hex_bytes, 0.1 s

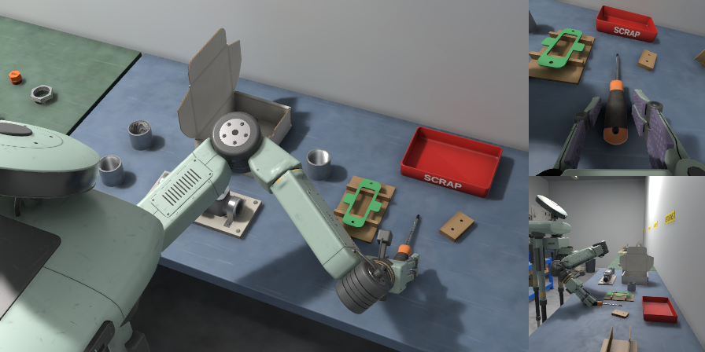R 212 1221 906, 39 63 67, 92 -17 -36, 50. Base. Camera 1249, -3 72 69, 100 5 0

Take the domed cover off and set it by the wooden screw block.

87680E79E800800800888800800800
